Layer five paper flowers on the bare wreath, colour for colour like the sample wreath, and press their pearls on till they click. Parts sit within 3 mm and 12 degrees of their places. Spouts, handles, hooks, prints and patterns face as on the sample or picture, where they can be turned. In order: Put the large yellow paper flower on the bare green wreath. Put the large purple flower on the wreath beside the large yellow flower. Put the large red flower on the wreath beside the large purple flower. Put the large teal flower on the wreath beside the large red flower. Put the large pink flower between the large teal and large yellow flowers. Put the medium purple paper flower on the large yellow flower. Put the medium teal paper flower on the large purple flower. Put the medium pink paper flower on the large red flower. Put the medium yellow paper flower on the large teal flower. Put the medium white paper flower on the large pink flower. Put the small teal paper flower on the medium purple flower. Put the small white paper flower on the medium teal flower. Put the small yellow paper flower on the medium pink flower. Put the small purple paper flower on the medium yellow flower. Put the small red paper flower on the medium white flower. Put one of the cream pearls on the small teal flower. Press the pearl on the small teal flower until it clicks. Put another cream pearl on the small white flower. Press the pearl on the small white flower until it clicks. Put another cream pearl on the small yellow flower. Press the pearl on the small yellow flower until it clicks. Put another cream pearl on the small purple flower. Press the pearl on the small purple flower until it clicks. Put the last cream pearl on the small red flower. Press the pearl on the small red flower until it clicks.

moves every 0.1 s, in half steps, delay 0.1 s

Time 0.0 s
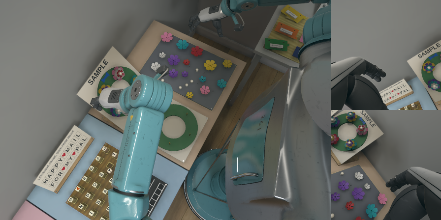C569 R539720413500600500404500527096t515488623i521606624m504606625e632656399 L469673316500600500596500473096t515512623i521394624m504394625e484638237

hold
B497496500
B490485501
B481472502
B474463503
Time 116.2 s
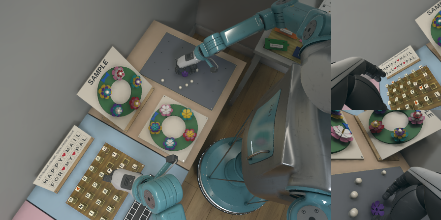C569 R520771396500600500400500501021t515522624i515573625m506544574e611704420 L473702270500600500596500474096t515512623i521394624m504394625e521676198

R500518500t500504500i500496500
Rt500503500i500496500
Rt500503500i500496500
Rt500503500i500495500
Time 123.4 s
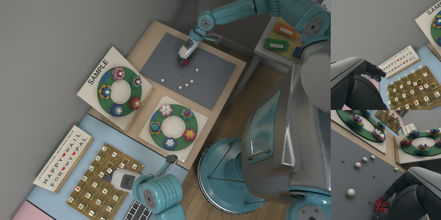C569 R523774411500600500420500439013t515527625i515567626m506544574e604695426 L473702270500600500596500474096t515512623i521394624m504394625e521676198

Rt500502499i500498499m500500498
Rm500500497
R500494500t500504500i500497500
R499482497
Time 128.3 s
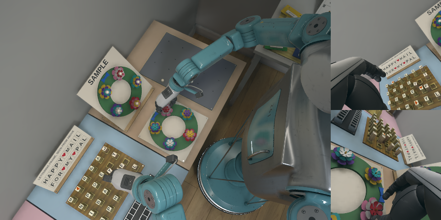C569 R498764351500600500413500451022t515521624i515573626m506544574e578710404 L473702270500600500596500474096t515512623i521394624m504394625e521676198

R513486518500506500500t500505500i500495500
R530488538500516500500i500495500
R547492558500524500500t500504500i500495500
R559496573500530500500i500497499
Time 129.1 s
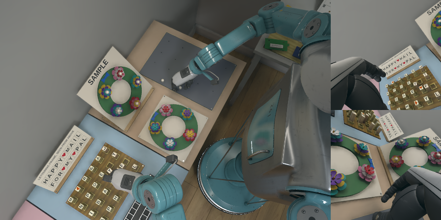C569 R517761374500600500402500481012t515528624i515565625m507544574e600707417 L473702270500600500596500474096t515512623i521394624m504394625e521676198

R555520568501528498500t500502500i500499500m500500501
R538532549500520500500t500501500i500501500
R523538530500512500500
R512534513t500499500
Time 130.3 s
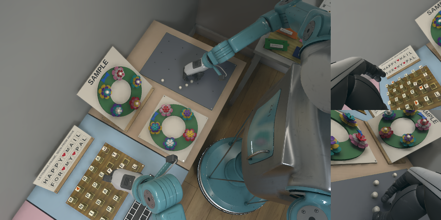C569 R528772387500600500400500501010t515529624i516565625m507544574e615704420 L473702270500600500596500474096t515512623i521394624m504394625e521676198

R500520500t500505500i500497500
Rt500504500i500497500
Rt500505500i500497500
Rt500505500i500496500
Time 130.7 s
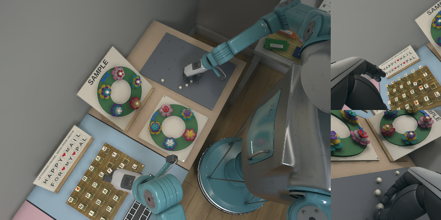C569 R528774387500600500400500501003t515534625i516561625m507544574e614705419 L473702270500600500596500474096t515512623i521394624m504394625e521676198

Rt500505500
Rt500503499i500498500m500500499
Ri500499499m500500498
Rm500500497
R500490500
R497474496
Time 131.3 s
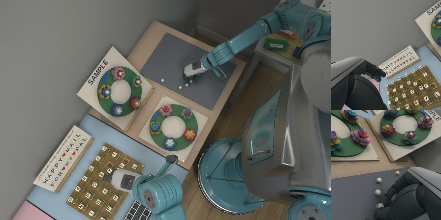C569 R528774387500600500400500501001t515536625i516561625m507544572e615705419 L473702270500600500596500474096t515512623i521394624m504394625e521676198

R488452485e487488509
R476442468e472498502
R458452442
R443472422
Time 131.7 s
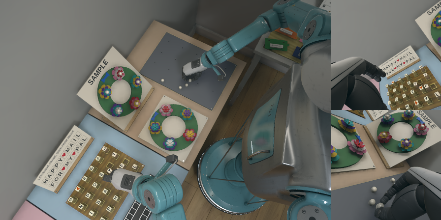C569 R524764383500600500400500501001t515536624i516561625m507544571e609705418 L473702271500600500596500474096t515512623i521394624m504394625e521676198

R435486413
R434494410
R434498410
R434500410
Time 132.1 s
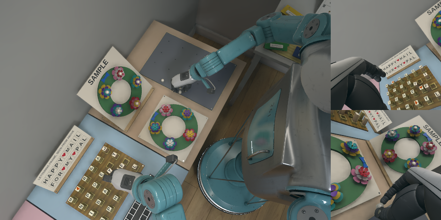C569 R512762367500600500400500501001t515536624i516561625m507544571e597714408 L473702270500600500596500474096t515512623i521394624m504394625e521676198

R434500410
R434500410e424512425
R438500414
R443502422
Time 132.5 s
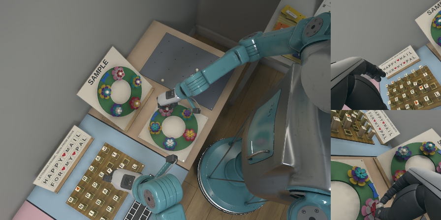C569 R497762345500600500400500501001t515536624i516561625m507544571e577720388 L473702270500600500596500474096t515512623i521394624m504394625e521676198

R455504434
R466508449
R477512470
R489514486
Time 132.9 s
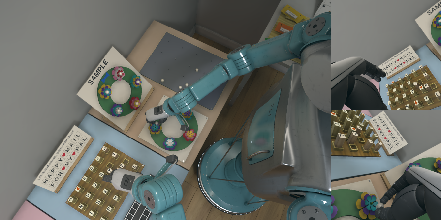C569 R488763333500600500400500501001t515536624i515561625m507544571e569719377 L473702270500600500596500474096t515512623i521394624m504394625e521676198

R496508495
hold
hold
R502502501
R504502502
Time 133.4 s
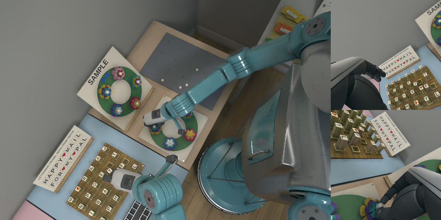C569 R487764332500600500400500501001t515536624i516561625m507544571e569719377 L473702270500600500596500474096t515512623i521394624m504394625e521676198

R504502502
R502504501
hold
R501504498
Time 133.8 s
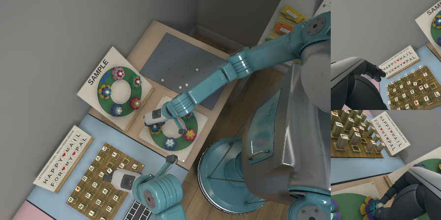C569 R487765332500600500400500501001t515536624i516561625m507544571e570719377 L473702270500600500596500474096t515512623i521394624m504394625e521676198

R501504498
R500504500
hold
R500502500
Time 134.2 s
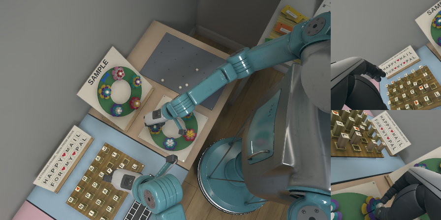C569 R487766332500600500400500501001t515536624i516561625m507544571e570719377 L473702270500600500596500474096t515512623i521394624m504394625e521676198

hold
hold
hold
Rt500501500
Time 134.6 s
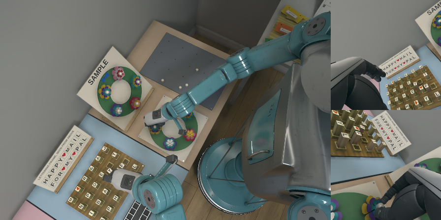C569 R487766332500600500400500501001t515536624i516561625m507544571e570719377 L473702270500600500596500474096t515512623i521394624m504394625e521676198

R500498500t501500500i500499500
R500496500t500499500i500501500
R500494500t500498500i500502500
R500494500t500498500i500503500
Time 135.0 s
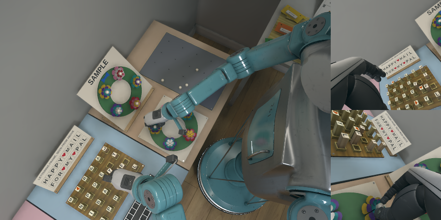C569 R487766332500600500400500501003t515534625i516561625m507544571e570719377 L473702270500600500596500474096t515512623i521394624m504394625e521676198

R500494500t500497500i500504500
R497492501t500492500i500507500m500500501
R493492501i499504500m500500502
R485492499
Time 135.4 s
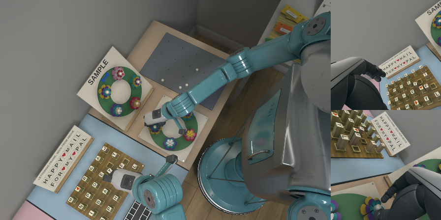C569 R487764332500600500400500501009t515531625i516566625m507544572e570719377 L473702270500600500596500474096t515512623i521394624m504394625e521676198

R478494500m500500502
R473498500
R478500500
R487500500
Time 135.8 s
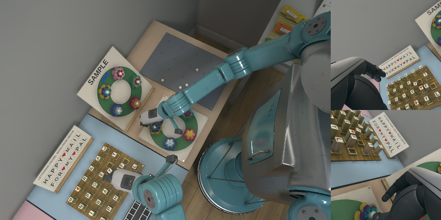C569 R483763332500600500400500501015t515526625i515568625m507543574e566718375 L473702270500600500596500474096t515512623i521394624m504394625e521676198

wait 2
R500500500
hold
R500502500
R500506500
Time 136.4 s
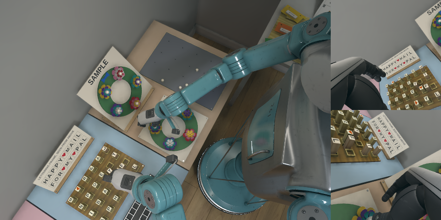C569 R481763332500600500400500501015t515526625i515568625m507543574e565717375 L473702270500600500596500474096t515512623i521394624m504394625e521676198

R502510501
R502512501
R504516502
R503520504
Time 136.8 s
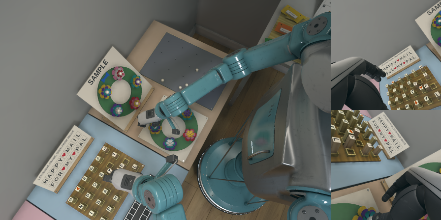C569 R481764332500600500400500501015t515525625i515568625m507543574e565717374 L474702270500600500596500474096t515512623i521394624m504394625e521676198

R503518504
hold
R501514503t501501499
R499508502
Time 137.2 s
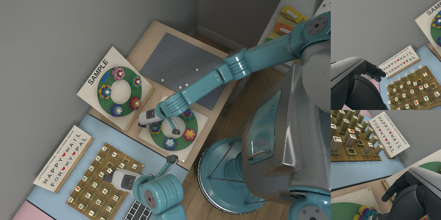C569 R482765332500600499400500501016t514524624i515568625m507543574e566717374 L474702270500600500596500474096t515512623i521394624m504394625e521676198

R499500502t501502500
R498492499t501502500
R498490499t501502500
Rt501500500
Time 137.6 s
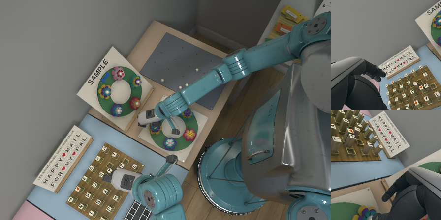C569 R481764332500600500400500501015t515526624i515568625m507543574e565717374 L473702270500600500596500474096t515512623i521394624m504394625e521676198

Rt500499500
hold
hold
R507494508e502498514
R516490517500502500500t500507499i501493499m499500499
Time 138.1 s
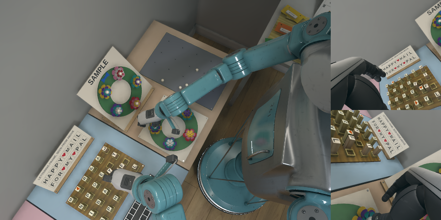C569 R482763332500600500400500501015t515525624i515568625m507543574e566717375 L473702270500600500596500474096t515512623i521394624m504394625e521676198

R528492537500504500500t499501500i500498500m499500500
R542496555500506500500t500504499i501496499
R554498570500506500500t501512497i502488497m500500498
R561500578500508500500t500500501i500499500m500500501
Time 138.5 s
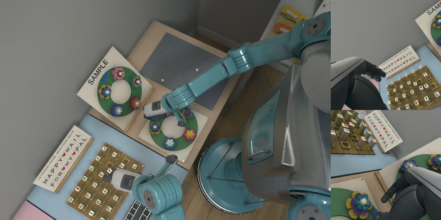C569 R490762343499600500400500504005t516532623i516561624m506543573e574719385 L473702270500600500596500474096t515512623i521394624m504394625e521676198

R564500582501508498500t500506499i500495499m500500499
R565500580501508498500t499494502i498508502m500500501e566494569
R565500580500508500500e568486569
R564502582500508500500m500500501
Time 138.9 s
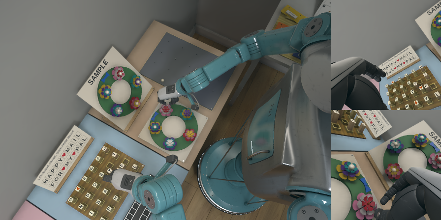C569 R504761360499600500401499510008t515530624i515563625m506543574e588718399 L473702270500600500596500474096t515512623i521394624m504394625e521676198

R564502582501508498500
R563504579501508498500i500501500
R556512571500508500500
R549522563500506500500
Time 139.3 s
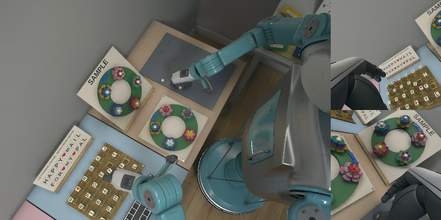C569 R517763376499600500401499516011t515528624i515565625m506543574e604713411 L473702270500600500596500474096t515512623i521394624m504394625e521676198

R534532544
R519538525500502500500
R508534511
R503522504
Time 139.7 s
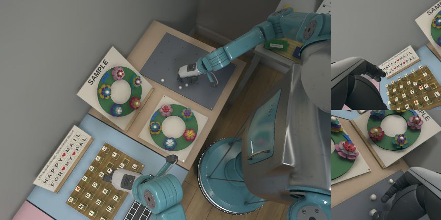C569 R522769383500600500402500518011t515528625i515565625m506543574e609711413 L473702270500600500596500474096t515512623i521394624m504394625e521676198

R500510500
hold
hold
R500514500t500504500i500498500
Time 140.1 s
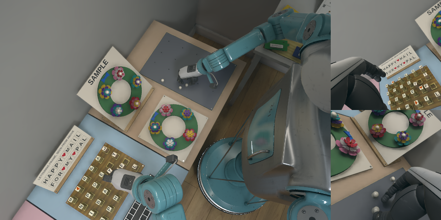C569 R522771383499600500402499518011t515528625i515565625m506543574e610712413 L473702270500600500596500474096t515512623i521394624m504394625e521676198

R500526500t500506500i500496500
R502520501i500496500
Rt500505500i500495500
R500504500t500505500i500495500
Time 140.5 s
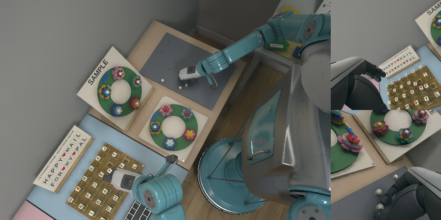C569 R522774383500600500402500518004t515533625i515562625m506543574e610712412 L473702270500600500596500474096t515512623i521394624m504394625e521676198

Rt500506500i500495500
Rt501503499i500498499
Rt501504498m500500498
Rm500500497
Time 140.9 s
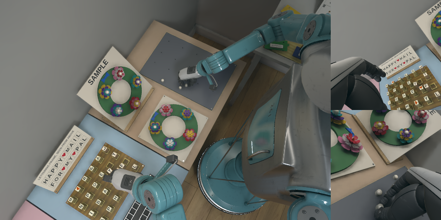C569 R522774383500600500402500518002t514534625i516559625m506543574e610713412 L473702270500600500596500474096t515512623i521394624m504394625e521676198

R502502501
R500490500m500500498
R499474497
R494452481e484492510
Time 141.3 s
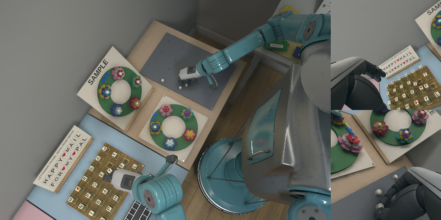C569 R522772382500600500402500518001t515535624i516560625m506544571e610712412 L473702270500600500596500474096t515512623i521394624m504394625e521676198

R488440458500498500500e472500502
R478450428501494498500
R472472405501492498500
R469488394500492500500
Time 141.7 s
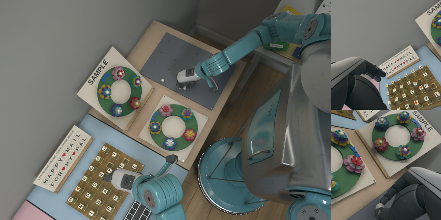C569 R518762369500600500401500515001t515535624i516560625m506544571e602716408 L473702270500600500596500474096t515512623i521394624m504394625e521676198

R469496390500492500500
R469500390500492500500
R469500390500492500500
R468500391500492500500e443516426
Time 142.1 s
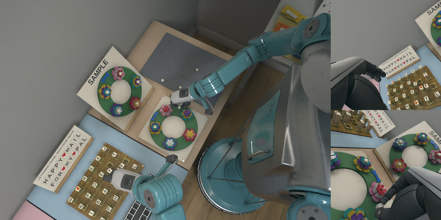C569 R511762346500600500400500509001t515535624i516560625m506544571e590723391 L473702270500600500596500474096t515512623i521394624m504394625e521676198

R468498391499492502500e445510427
R470500397499492502500
R473502403498492499500
R477506421498494499500
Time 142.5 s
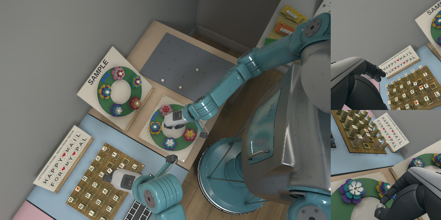C569 R505762324500600500400500503001t515535624i516560625m506544571e579725376 L473702270500600500596500474096t515512623i521394624m504394625e521676198

R484508440499496502500
R491512461
R495512479500498500500
R498508495
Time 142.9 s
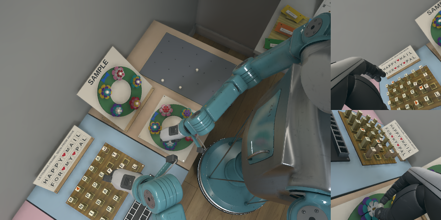C569 R502764315500600500400500501001t515535624i516560625m506544571e576725368 L473702270500600500596500474096t515512623i521394624m504394625e521676198

hold
hold
R500504500
R502506501
R502506501
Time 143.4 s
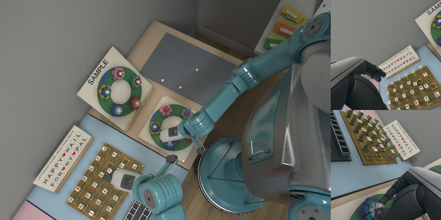C569 R502765315500600500400500501001t515535624i516560625m506544571e576725368 L473702270500600500596500474096t515512623i521394624m504394625e521676198

R502506501
R500506500
R500504500
Rt501502500i501497500
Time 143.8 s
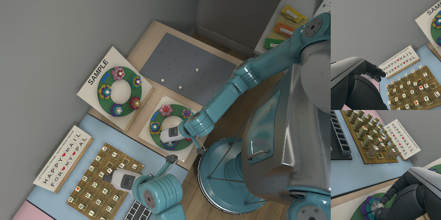C569 R502766315500600500400500501001t515535624i516560625m506544571e577725368 L473702270500600500596500474096t515512623i521394624m504394625e521676198

hold
hold
hold
hold
